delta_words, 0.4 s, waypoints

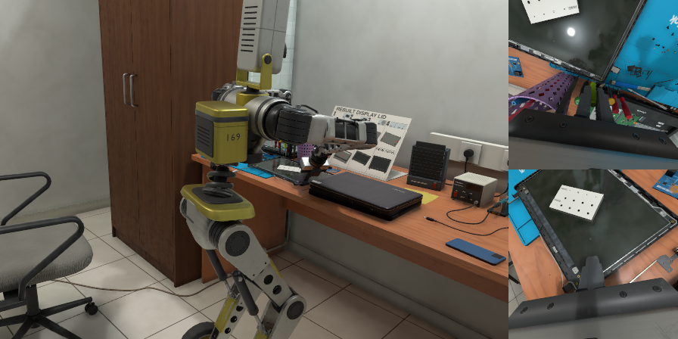R 241 548 1727, -20 77 61, 95 1 30, 0. L 169 454 2036, 8 100 4, -77 4 63, 10. Base. Camera 1320, 1 29 96, 100 -4 0

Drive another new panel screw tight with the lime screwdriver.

R down 2 tipaway 0 L left 1 down 3 away 1 tipaway 5 cw 57 tipleft 3 close 10 B500500500
